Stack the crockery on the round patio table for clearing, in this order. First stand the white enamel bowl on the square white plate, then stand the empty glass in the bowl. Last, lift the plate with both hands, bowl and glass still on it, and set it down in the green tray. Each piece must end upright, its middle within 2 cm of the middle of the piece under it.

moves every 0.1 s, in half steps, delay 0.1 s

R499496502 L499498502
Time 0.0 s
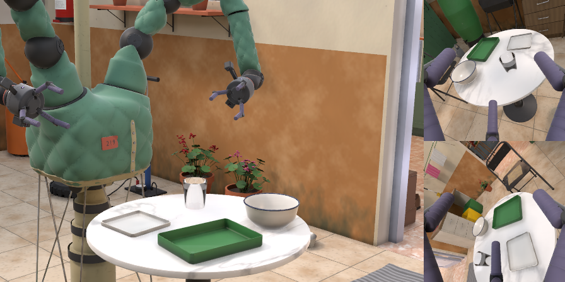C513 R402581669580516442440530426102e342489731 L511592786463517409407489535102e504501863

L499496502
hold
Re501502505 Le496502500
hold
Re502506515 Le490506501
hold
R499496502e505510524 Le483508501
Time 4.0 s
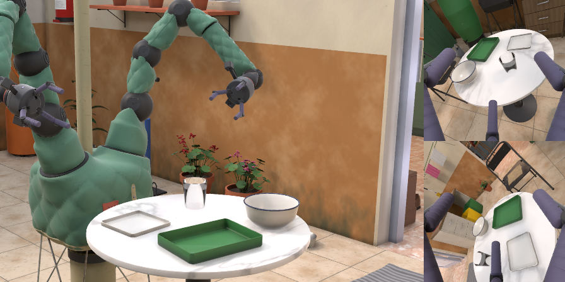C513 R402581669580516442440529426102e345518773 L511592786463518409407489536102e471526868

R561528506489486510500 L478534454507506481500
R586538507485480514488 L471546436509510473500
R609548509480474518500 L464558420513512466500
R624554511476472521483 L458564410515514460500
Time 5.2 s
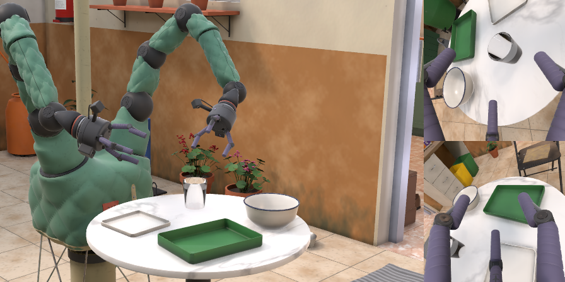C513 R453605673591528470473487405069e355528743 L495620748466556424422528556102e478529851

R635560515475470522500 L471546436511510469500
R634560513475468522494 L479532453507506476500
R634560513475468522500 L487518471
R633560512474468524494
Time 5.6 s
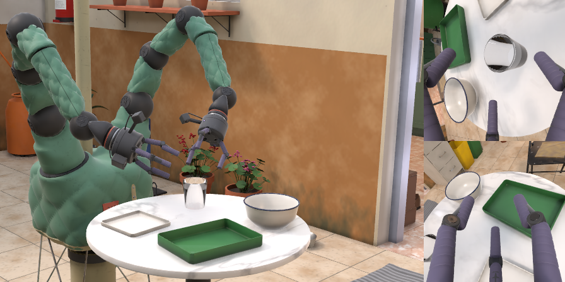C513 R474614675591536481492472404058e368534733 L491628738472565430430537562102e479531842

R634560513474470524500
R634560513472470523495
R633560512472470523500 L499498502
R631560511475470522495
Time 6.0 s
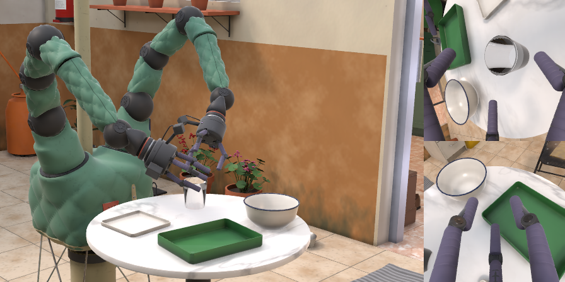C513 R492623676589545490510461409048e383541725 L490628736473566430431538562102e479531840

R624556511476472521500
R613550509477474519500
R591540508482480515500
R565528504486486512500
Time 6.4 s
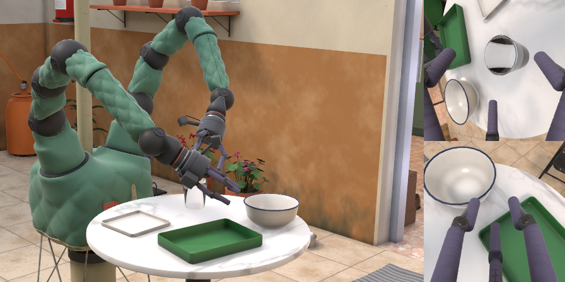C513 R512633678584554498529452417043e400550721 L490629736473566430431538562102e479531840

R538516502491492507500
hold
hold
hold
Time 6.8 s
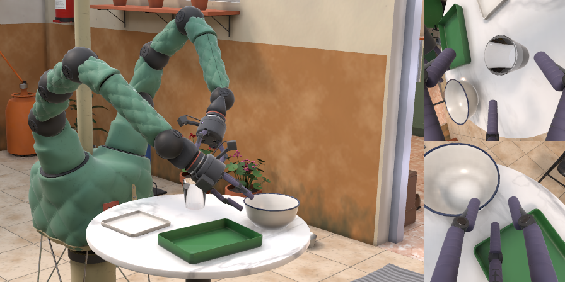C513 R521637679581558500537449423043e408555720 L490629736473566430431538562102e479531840

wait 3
R497496501
R497494501 L498496503
R496492502
hold
L497496501
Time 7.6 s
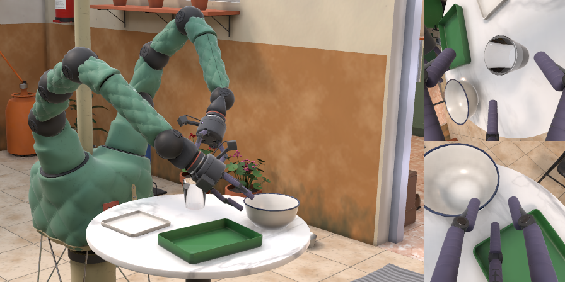C513 R521636679581558499537448423043e408555720 L490628737473566430431538562102e479531840

hold
hold
R512508500
R529520499 L499496502
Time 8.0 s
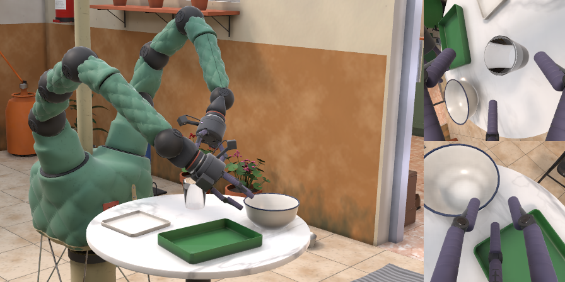C513 R521636679581558499537448423043e408555720 L490628737473566430431538562102e479531840

R550538497
R567548498
R566548500500500500500
R560542501
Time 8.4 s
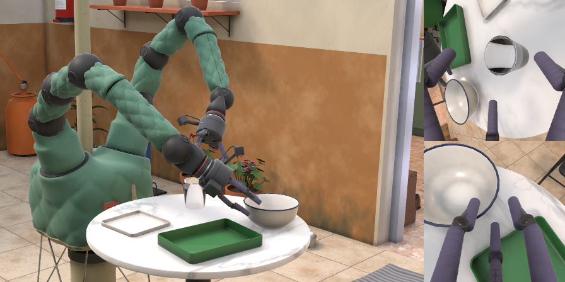C513 R525640678581558500537448423043e413561719 L490628737473566430431538562102e479531840

R548532501500500500500
R537524501
R523516500
hold
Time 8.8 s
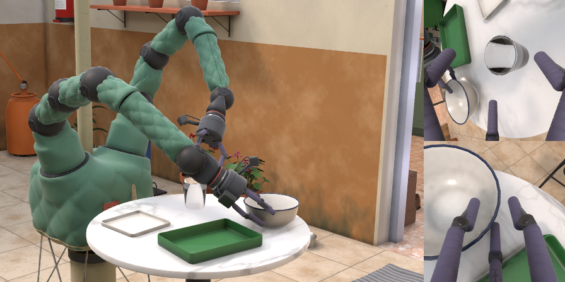C513 R535647678581559500537449423043e420569719 L490628737473566430431538562102e479531840

hold
R500496500500500500460
R499496502500500500460
R499496502500500500460
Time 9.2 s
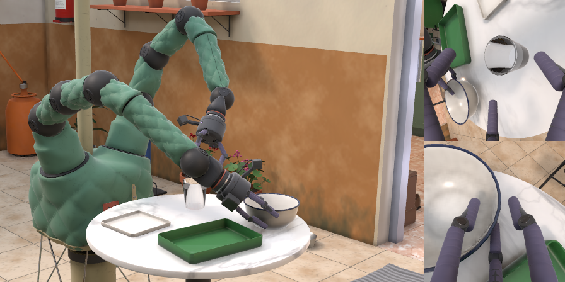C513 R537649678581559500537449423043e422571719 L490628737473566430431538562102e479531841

hold
R499496502500500500468
hold
hold
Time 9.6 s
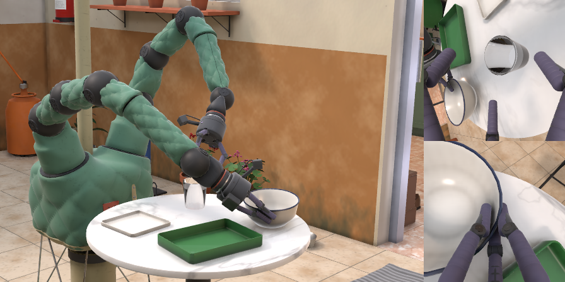C513 R537649678581559500537449423010e422571719 L490628737473566430431538562102e479531840

hold
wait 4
R495480501
R493460500500502500500
R488430500
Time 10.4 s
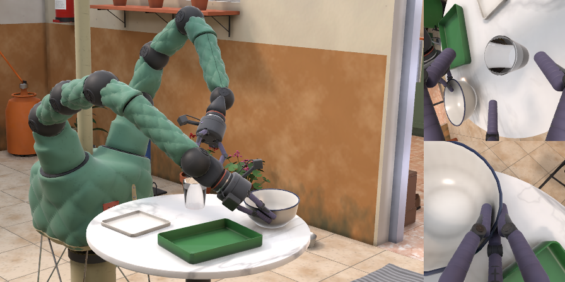C513 R537649678581559500538449423009e422571719 L490628737473566430431538562102e479531840

R486406501
R480384502
R469372500500502500500
R440382499500506500500
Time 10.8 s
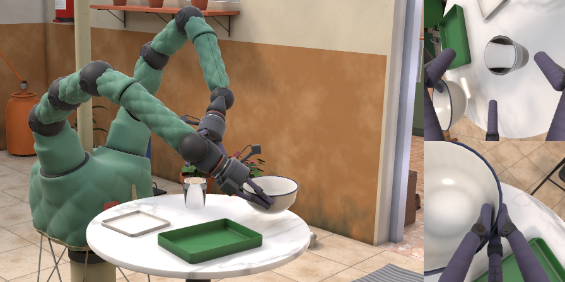C513 R536639678581559499537448423009e419563721 L490628737473566430431538562102e479531841

R407404496501508498500
R378440494503508499500
R361470491503510499500
R352488491502510501500
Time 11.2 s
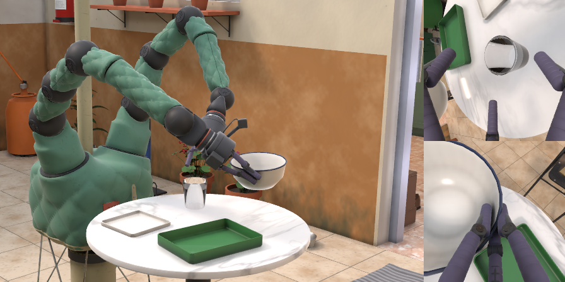C513 R524621677581559496534448421009e407550724 L490628737473566430431538562102e479531840

R348496493502510501500
R345498494502510501500
R345498494502510501500
R346500492500510500500
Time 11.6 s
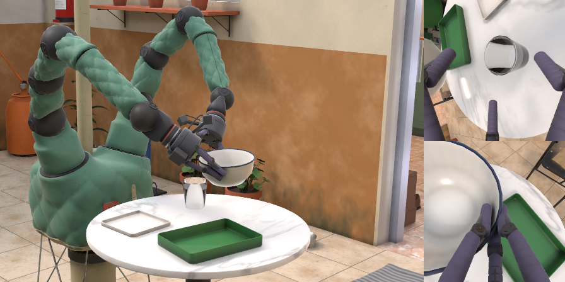C513 R505619676581559492530448420009e390540726 L490628737473566430431538562102e479531840

R348500493500510500500
R348500493500510500500
R348500493502510501500
R348504493502510501500
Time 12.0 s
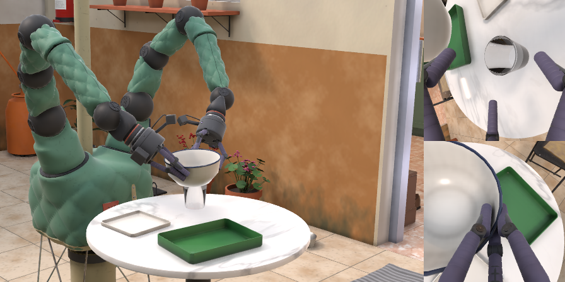C513 R478619674580558487525448418009e375534730 L490628737473566430431538562102e479531840

R351514492502510501500
R366540494
R386570495500506500500
R415590498
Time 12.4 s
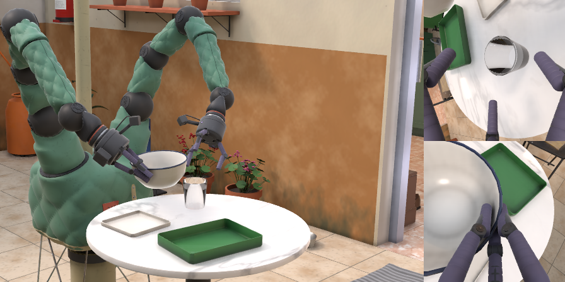C513 R455621673579559483521449417009e363531735 L490628737473566430431538562102e479531840

R440596499
R459580499
R472560500
R483536501
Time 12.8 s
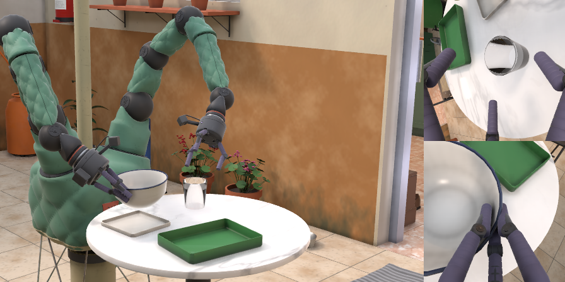C513 R444635672579558482520448417009e360536731 L490628736473566430431538562102e479531840

hold
hold
hold
hold
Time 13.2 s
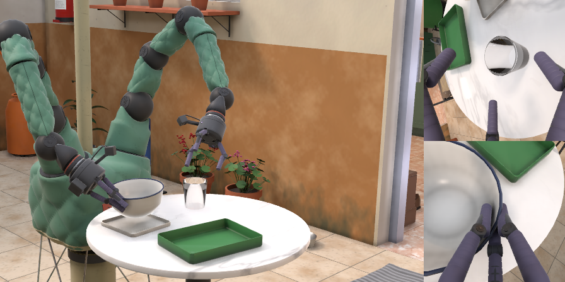C513 R442640672579559482520448417009e360538729 L490628736473566430431538562102e479531840

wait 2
R501496503e501494491
R502496504e501496494
Re502498492
hold
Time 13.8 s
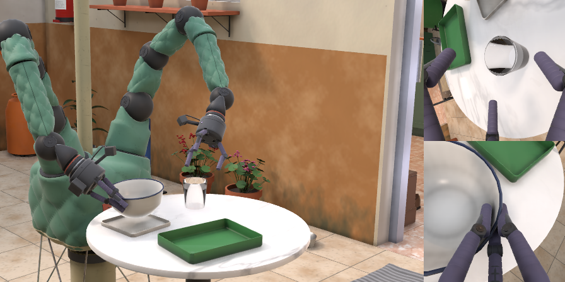C513 R442640672579559482519448417009e360538729 L490628736473566430431538562102e479531840

hold
hold
hold
R499508502495500504500
R498520503493500508500
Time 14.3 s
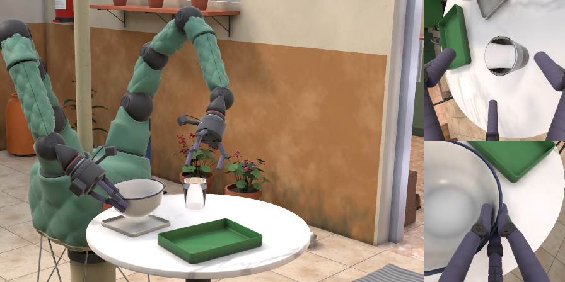C513 R442640672579559482520448417009e360538729 L490628736473566430431538562102e479531840

R500528504489500510500
R500528504490500508500
R500528504
R498526503496500502500
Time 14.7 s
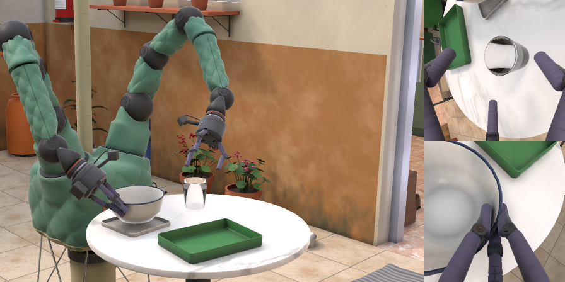C513 R442644672576561480522446419009e361539728 L490628736473566430431538562102e479531840

hold
R499508502
hold
hold
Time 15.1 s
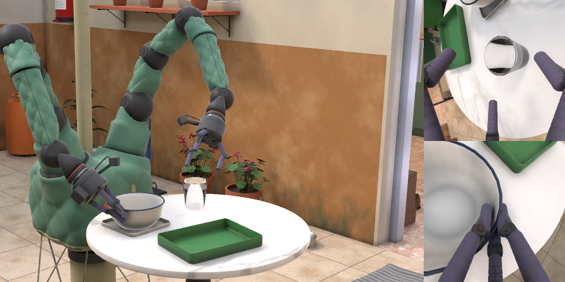C513 R442648672576562479523444420009e362541727 L490628736473566430431538562102e479531840

hold
R501498503499500502533 L494510490
L489524475
L483542455
R499498502 L480554444500502500500
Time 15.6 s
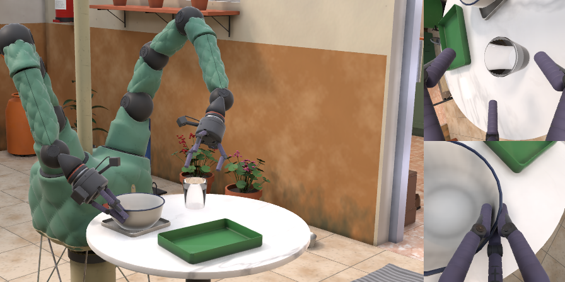C513 R442648672575562478523444420009e362541727 L490630735473566430431538562102e479532839

L477556442
R496494502 L478552447
R485484505 L483540458500500500500
R471472510 L487530467500500500460
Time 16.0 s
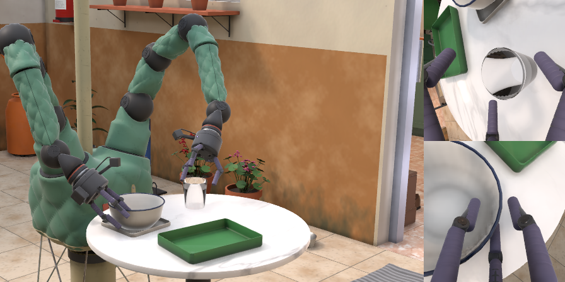C513 R442648672575562478523444420042e362541727 L487638726472566430432537563102e482538829

R450456517 L491518480500500500460
R437444520 L494508490500498500460
R436444522
R447452519
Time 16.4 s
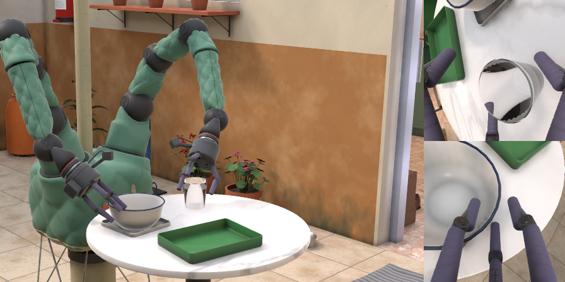C513 R436643674575562478523444420042e358537732 L485643722472567431431537563102e483541824

R466470514 L501498503500500500460
L501498503500500500460
R493492503 L501498503500500500490
L501498503500500500490
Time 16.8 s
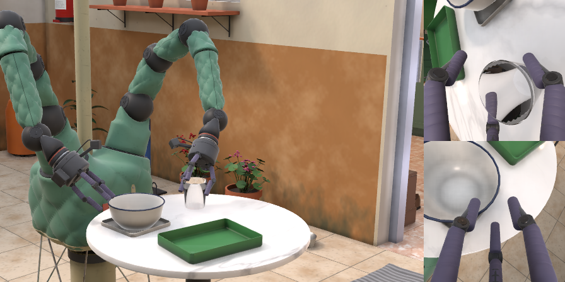C513 R429638676575562478523444420042e354532737 L485643722473567431431537562079e483541824

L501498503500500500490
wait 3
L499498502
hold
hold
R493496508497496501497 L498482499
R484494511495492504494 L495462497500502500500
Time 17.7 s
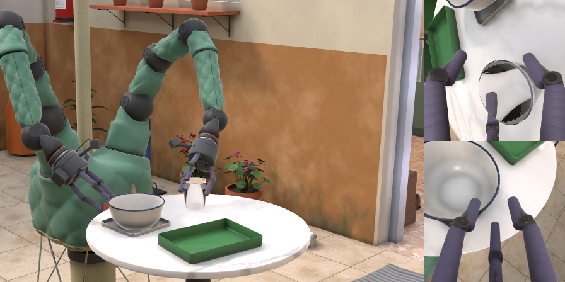C513 R429638676575562478523444420042e354532737 L485643722473567431431537562079e483541824

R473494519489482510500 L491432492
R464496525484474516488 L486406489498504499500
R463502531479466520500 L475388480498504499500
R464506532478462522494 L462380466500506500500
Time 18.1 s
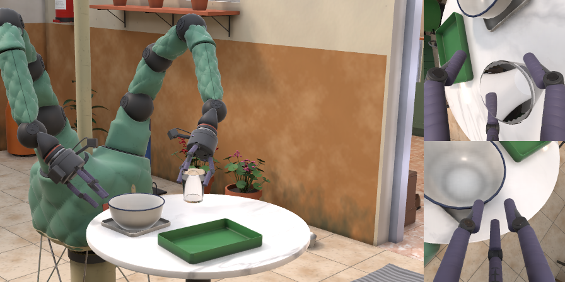C513 R425637679574565482533441426030e352531739 L483633720472567431432537563080e481537826

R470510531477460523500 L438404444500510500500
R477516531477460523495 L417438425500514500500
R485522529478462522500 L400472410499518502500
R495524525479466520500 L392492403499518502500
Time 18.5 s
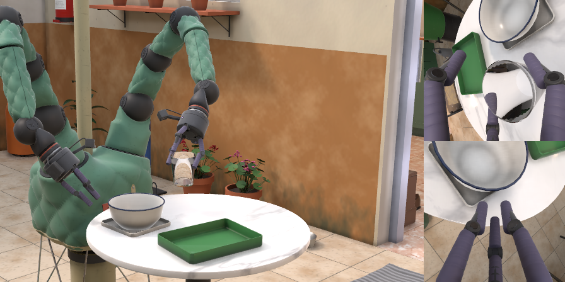C513 R420639683569572488554438443021e351529741 L474620711469567433436537567081e476531825

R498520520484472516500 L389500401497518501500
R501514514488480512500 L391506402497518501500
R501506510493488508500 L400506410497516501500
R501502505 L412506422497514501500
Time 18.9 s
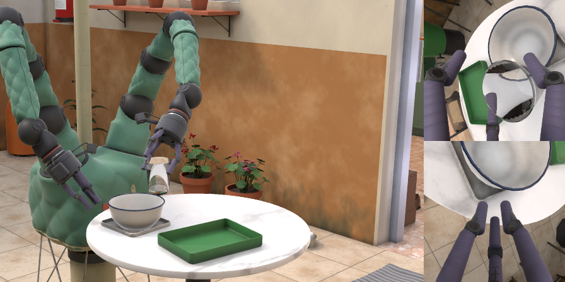C513 R420643686564576491567439457021e352530741 L457620696462567436442537573080e471534811

L431502440498512499500
L449500456
L469498474
L484498488499502502500
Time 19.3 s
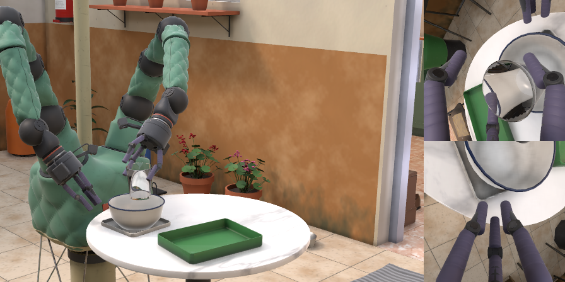C513 R420644686563577492568439459021e352530740 L446621686458567438447537576080e467538801

hold
hold
hold
L501496503
